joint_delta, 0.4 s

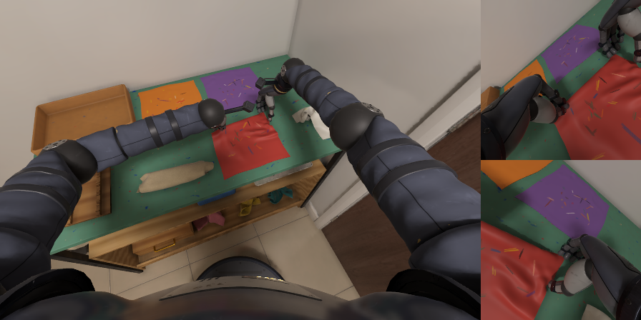R joints 70 3 -72 19 80 -55 -13, 707 -97 804, -27 0 -96, 87 44 -24, 54, tips 15 12 125, 21 82 125, 4 82 125, -12 82 122, -28 84 109. L joints 58 24 -78 90 22 -74 83, 609 66 838, 7 -9 -99, -98 -21 -5, 0, tips 12 -44 123, 22 -47 125, 4 -56 124, -12 -47 122, -28 -50 110. Torso joints 707. Base. Head 0 58. Camera 118 0 1404, 53 0 -85, 0 -100 0

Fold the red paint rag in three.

R503564449634501497588522t500491500i500508500m500513499r500508500l500508499 L497500499502496499503500t504491497i498507497m500501500r500500500l500500500 T499 B500500500 E501500
